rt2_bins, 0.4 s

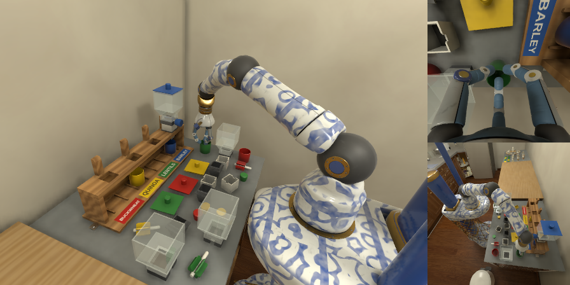R 537 -369 79, 0 0 -100, 87 -50 0, 18, tips 0 -17 146, 15 9 147, -14 8 146. Base. Camera 211 476 609, 27 -82 -51, -93 -35 7

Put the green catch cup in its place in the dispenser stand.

0 129 129 110 128 128 128 239 128 132 128 124 126 127 131 127 128 128 128 128
